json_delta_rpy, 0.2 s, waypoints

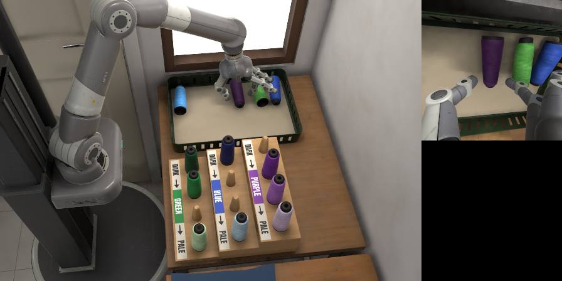R 586 271 61, 14 -6 -99, 99 2 14, 60, tips 0 -43 176, 30 122 160, 0 40 178, -30 124 157. Base. Camera 360 -745 1243, 7 57 -82, 99 -11 1

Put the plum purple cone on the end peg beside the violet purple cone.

{"arm": {"position": {"x": 2.8, "y": -2.2, "z": -18.2}, "rotation": {"roll": 0.1, "pitch": -0.2, "yaw": 0.0}, "grip": 0.33, "thumb": {"thumb_x": 0.0, "thumb_y": 5.0, "thumb_z": 0.0}, "index": {"index_x": 0.0, "index_y": 2.9, "index_z": -2.8}, "middle": {"middle_x": 0.0, "middle_y": -5.0, "middle_z": 0.0}, "ring": {"ring_x": 0.0, "ring_y": -0.4, "ring_z": 0.4}}, "base": {"forward": 0.1, "left": 0.0, "turn_left": 0.0}}
